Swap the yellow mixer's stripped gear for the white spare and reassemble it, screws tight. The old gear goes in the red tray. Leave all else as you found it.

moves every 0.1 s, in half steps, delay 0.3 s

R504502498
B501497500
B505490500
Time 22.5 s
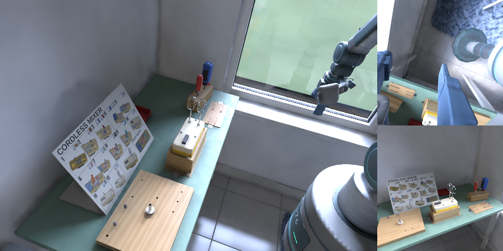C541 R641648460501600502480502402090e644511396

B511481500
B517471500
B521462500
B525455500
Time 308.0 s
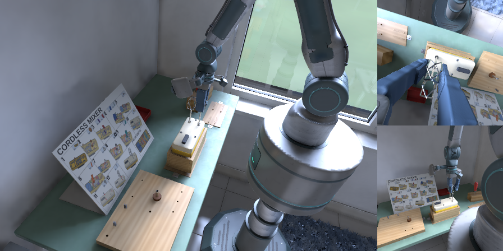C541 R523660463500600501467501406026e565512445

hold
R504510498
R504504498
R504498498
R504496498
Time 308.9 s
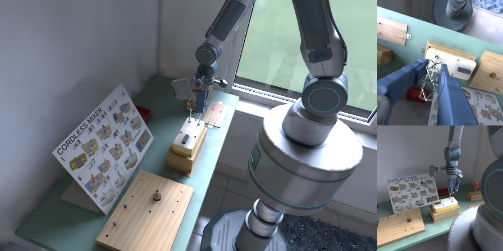C541 R523661463499600501467500406026e565512445

R504498498498500498520
hold
hold
hold
hold
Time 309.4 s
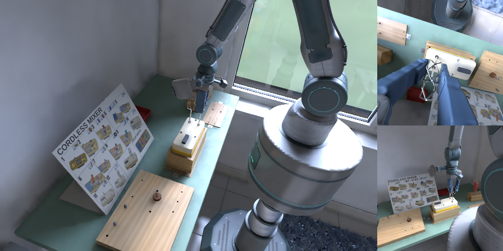C541 R523661464499600500467500406026e565512445

hold
R500498498
R500498496
R500498492
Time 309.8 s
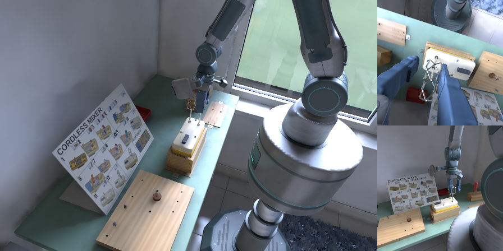C541 R524661463500600500467500406046e564513445

hold
hold
hold
R502480498
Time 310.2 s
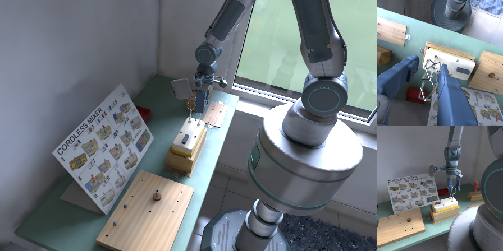C541 R523661462500600500467500406046e564513445

R502458498
R502434498
R500420498502500500473
R496428486500498500500
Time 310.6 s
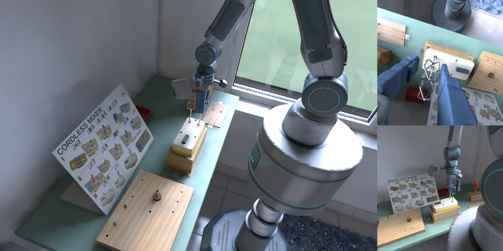C541 R523659462500600500467500406046e568510443

R489448470500498500500
R477478453500496500500
R468506435
R468528429500496500500
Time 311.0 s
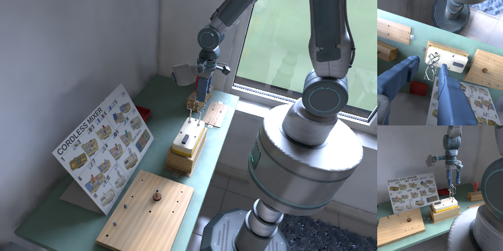C541 R523644460500600500468500405028e578504437

R470538429500494500500
R470548427498494500500
R468556423498494500500
R466560423498494502500
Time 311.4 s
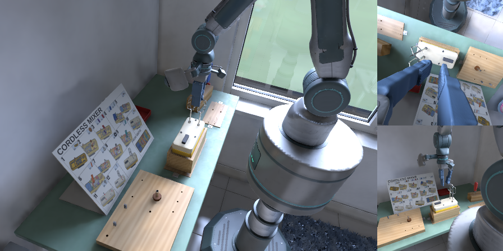C541 R516646447500600501471501404019e571507432

R466560423498494502500
R468560425
R466560425500496502500
R466560423500494502500
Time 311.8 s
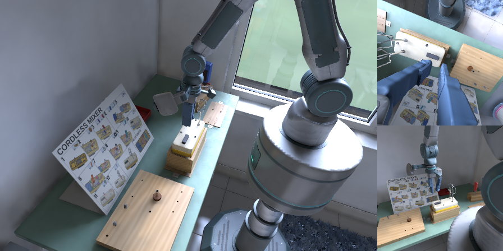C541 R508659430501600500475501403019e557514425

R466558423498494502500
R466558425498494502500
R466558425498494502500
R466560425
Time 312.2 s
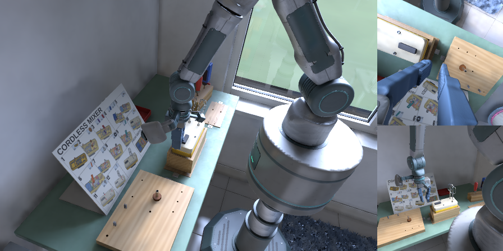C541 R501672413501600501479501402019e544525415

R466558427498496502500
R473550437498494502500
R479540450
R487530472498498500500
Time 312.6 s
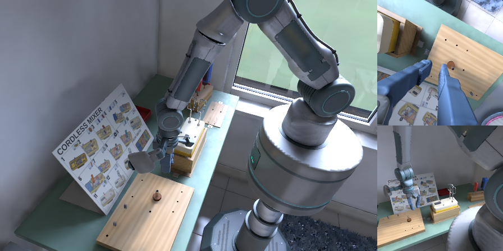C541 R493685396500600501482501402019e534538404

R494520488
R500510498
hold
hold
